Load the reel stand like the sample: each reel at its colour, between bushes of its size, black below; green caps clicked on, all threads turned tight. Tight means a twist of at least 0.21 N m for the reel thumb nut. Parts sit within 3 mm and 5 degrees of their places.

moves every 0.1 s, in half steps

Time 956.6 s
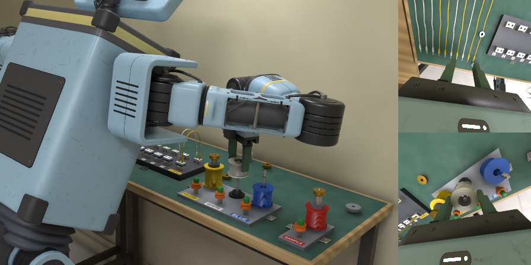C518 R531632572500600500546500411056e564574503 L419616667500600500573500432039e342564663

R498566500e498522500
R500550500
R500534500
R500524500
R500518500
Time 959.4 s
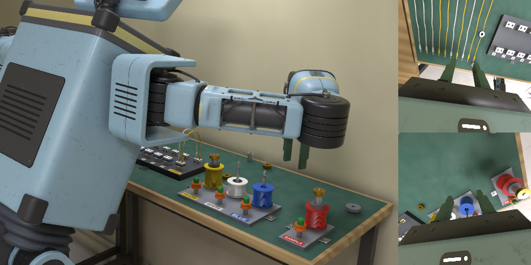C518 R567624564499600500546500411054e562570487 L419616667500600500573500432039e342564663

R600530481
R597532483500500498500
R595536482
R593542482e504504519
R587544483
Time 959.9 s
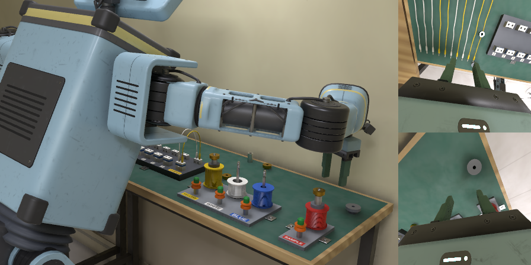C518 R596634558499600500546500411054e562573489 L419616667500600500573500432039e342564663

R572546488
R553548490
R529540496
R512528500
R504514501
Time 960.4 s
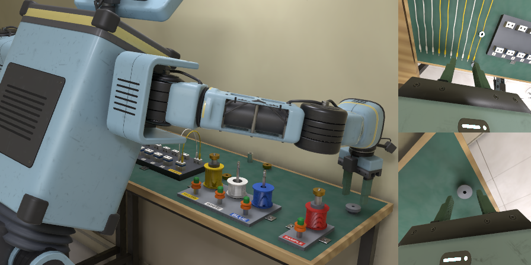C518 R608644555500600500546500411054e563576495 L419616667500600500573500432039e342564663

hold
hold
hold
R498514502
R498526502
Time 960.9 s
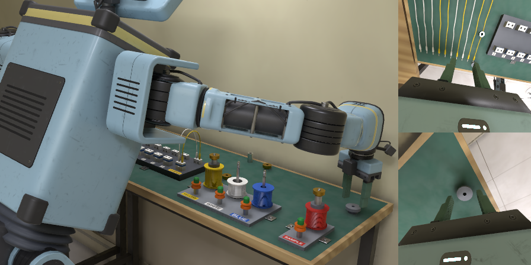C518 R608647555500600500546500411054e563577495 L419616667500600500573500432039e342564663

R498530500
R500524500
R500514500
hold
hold
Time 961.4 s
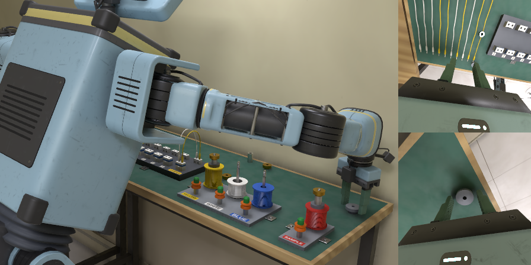C518 R608651555500600500546500411054e563579496 L419616667500600500573500432039e342564663

R500500500500500500460
R500500500500500500460
R500500500500500500460
R500500500500500500490
R500500500500500500490
R500500500500500500490
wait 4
R494484501
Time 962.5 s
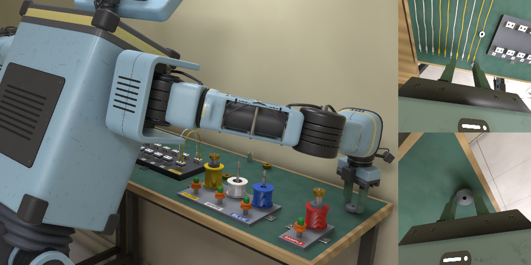C518 R608651555500600500546500411038e563579496 L419616667500600500573500432039e342564663

R485466503
R459448510
R430442515
R411444519
R406450520
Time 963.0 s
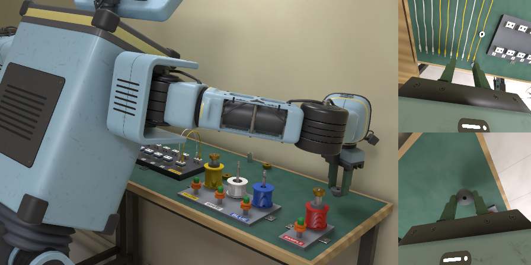C518 R595639559501600500546500411038e562574489 L419616667500600500573500432039e342564663

R402456519
R400460521
R400462521e500486498
R400462521e503482507
R398462522
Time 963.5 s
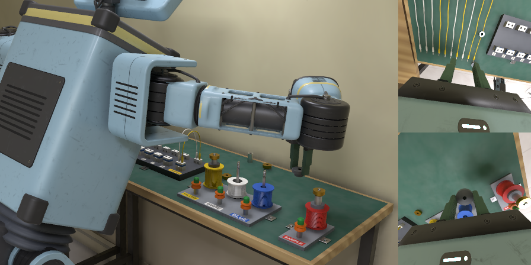C518 R569627564501600500546500411038e562571488 L419616667500600500573500432039e342564663

R398466522
R400468521
R402468521
R411474519
R425480518
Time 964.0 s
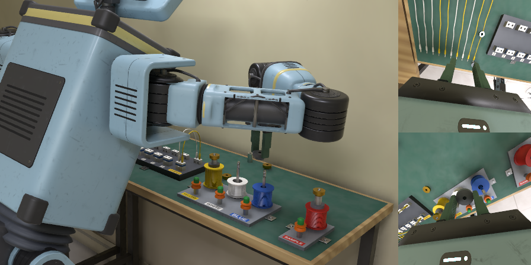C518 R542619570501600500546500411038e564569497 L419616667500600500573500432039e342564663

R447492512
R468500506
R485502503
hold
hold
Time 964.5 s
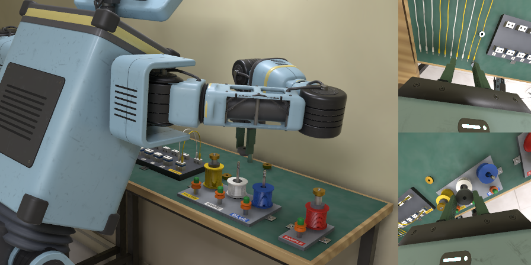C518 R534618572500600500546500411038e564569502 L419616667500600500573500432039e342564663

hold
R492508498
R484514497
R484514497
R486510497
R492510498
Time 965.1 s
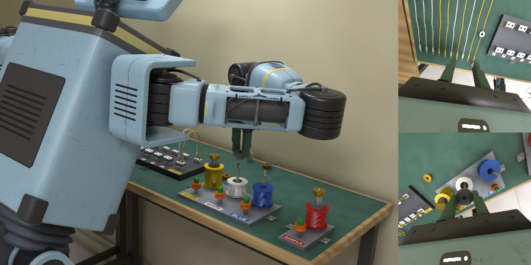C518 R532620572500600500546500411038e564570503 L419616667500600500573500432039e342564663

R498510502e500496502
R500510502
R500508500
R500512498
R500510500
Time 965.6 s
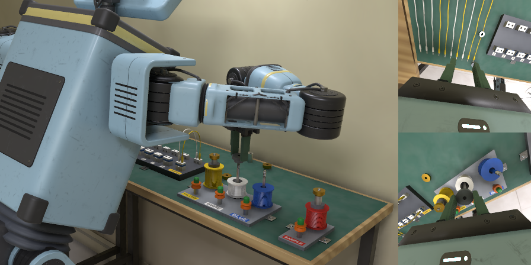C518 R531623572500600500546500411038e564570503 L419616667500600500573500432039e342563663

R500506500
R500502500
hold
hold
R500508500
R500516500
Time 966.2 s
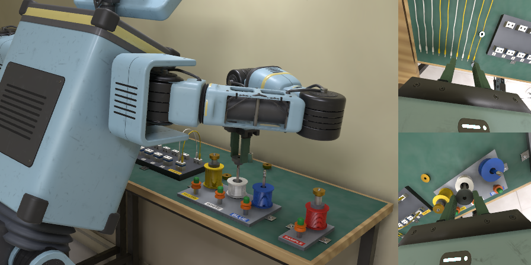C518 R531624572500600500546500411038e564571503 L419616667500600500573500432039e342563663

R500520500
R500520500
hold
R500504500
hold
hold
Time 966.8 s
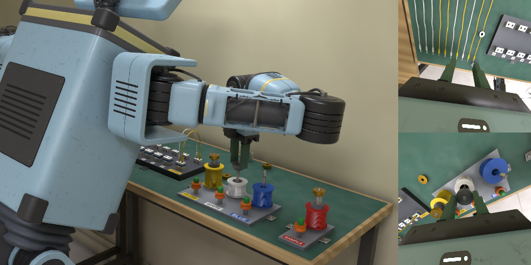C518 R531629572500600500546500411038e564573502 L419616667500600500573500432039e342563663

R500518500
R500536500
R500544502
R500540502
R500532500
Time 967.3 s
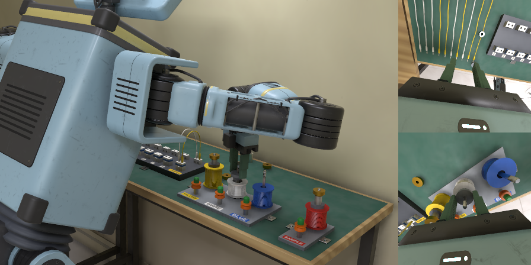C518 R531636572500600500546500411038e564577503 L419616667500600500573500432039e342563663

R500524500
R500512500
hold
hold
R500502500500500500513
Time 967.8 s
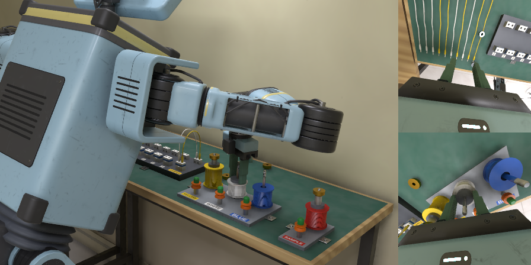C518 R531640572500600500546500411037e563578503 L419616667500600500573500432039e342563663

hold
hold
hold
R500490500
R500474500
R501448504500496500500
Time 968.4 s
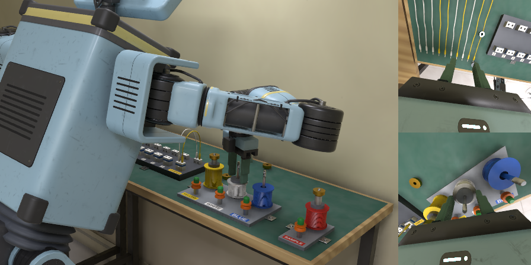C518 R531639572500600500546500411050e563578503 L419616667500600500573500432039e342563663

R505420515502492498500e506458511
R509416538503488496481
R515436568501486496500
R520468592501486496500
R522498602503488496500
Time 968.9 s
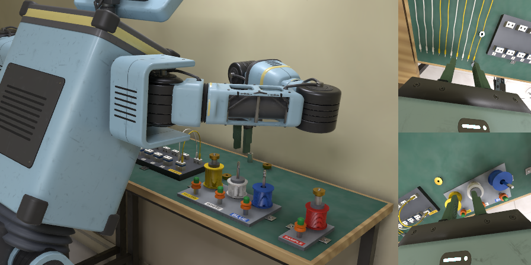C518 R534621585503600502555500417031e564570514 L419616667500600500573500432039e342564663

R522512606503490496500
R522520604503490496500
R524522605502490498500
R524522607502490498500
R524522607503490496500
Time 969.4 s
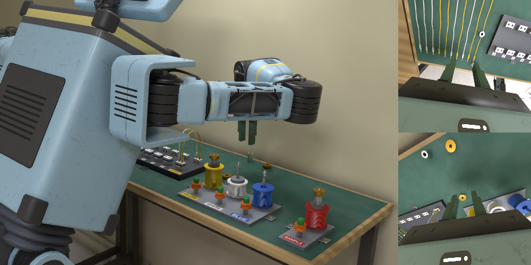C518 R540625613504600503563500422031e559572538 L419616667500600500573500432039e342564663

R524522607505490497500
R524526605505490497500
R522534602505488497500
R521544590503488495500
R515554566503490496500
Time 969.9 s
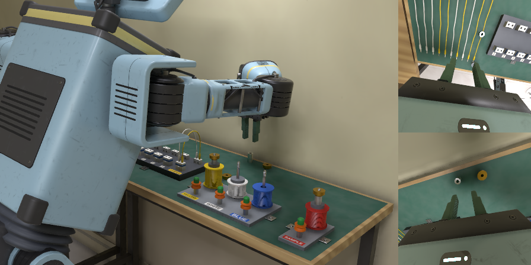C518 R547633640506600506571500429031e546575560 L419616667500600500573500432039e342564663

R510552541503492496500
R506540520
R503524507502498498500
R502512500
hold
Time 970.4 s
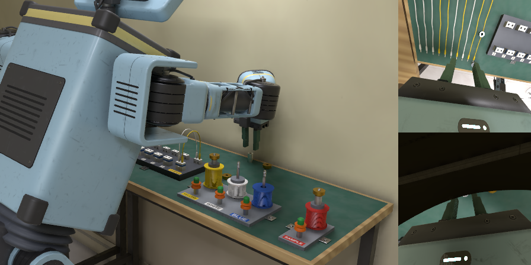C518 R548641646507599508573500432031e540579565 L419616667500600500573500432039e342564663

hold
R500510500
R500520500
R500530500
R500532500
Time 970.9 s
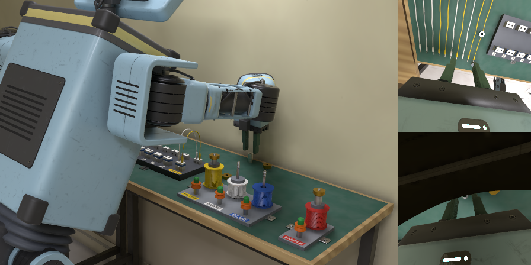C518 R548645646507599508573500432031e540581565 L419616667500600500573500432039e342564663

R500528500
R500518500
hold
hold
R500500500500500500468
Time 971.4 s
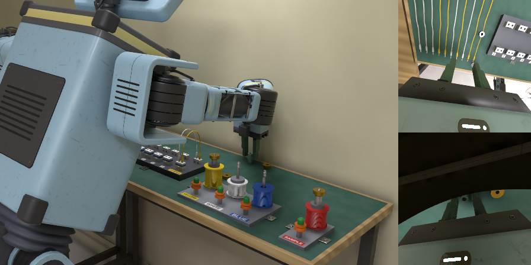C518 R548649646507599508573500432031e539583566 L419616667500600500573500432039e342564663

hold
hold
hold
hold
hold
R497482495
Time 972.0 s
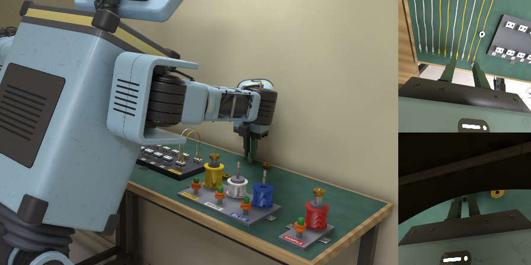C518 R548649646507599508573500432016e539583566 L419616667500600500573500432039e342564663

R495464485
R492448458
R487440430
R483440411
R480446404e555470417
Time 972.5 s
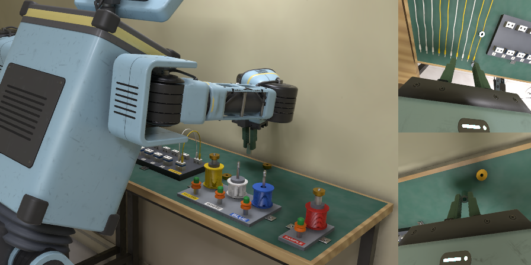C518 R545638635508599508573500432016e551577552 L419616667500600500573500432039e342564663

R479452402e547472418
R479454400e541474416
R478458398e535478417
R478458398
R478460398
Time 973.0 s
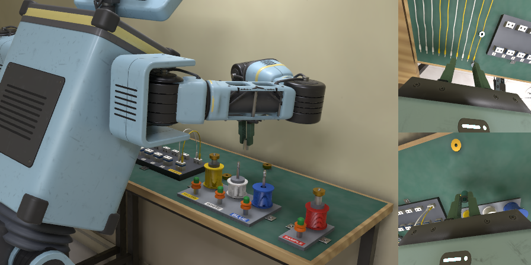C518 R539625609507599508573500432016e561570530 L419616667500600500573500432039e342564663

R478460398
R480460398
R479464400
R480470408
R483478423
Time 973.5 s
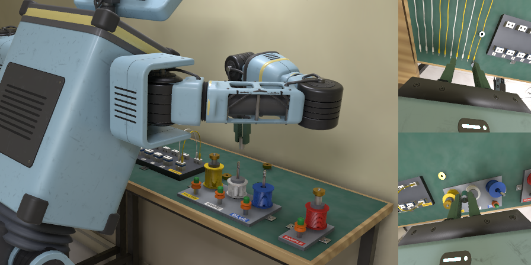C518 R533614580507599508573500432016e564567508 L419616667500600500573500432039e342564663

R488488447
R494498468e500492469
R497502485500500500500
hold
hold
